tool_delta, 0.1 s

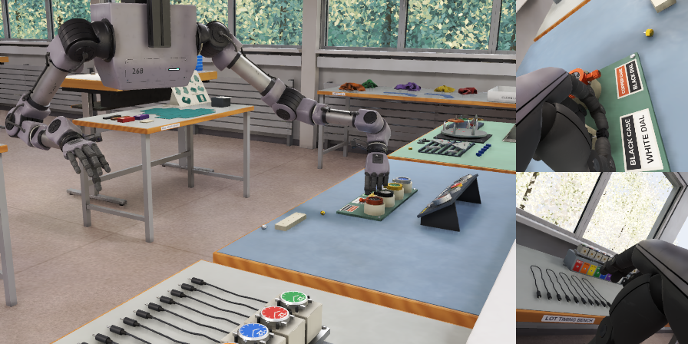R -394 374 1404, 46 78 -42, 33 -59 -74, 96, tips 15 -12 123, 26 105 124, 5 106 125, -16 106 122, -40 102 103. L 367 530 1802, 0 100 0, 20 0 98, 2, tips 15 -33 108, 22 -56 110, 5 -45 66, -12 -42 58, -28 -40 53. Base. Camera 563, 0 24 97, 100 -1 0

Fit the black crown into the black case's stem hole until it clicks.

R500500500t500500500 L497499500500500500498t501497499i500504498m500500500r500500500l500500499 B500500500
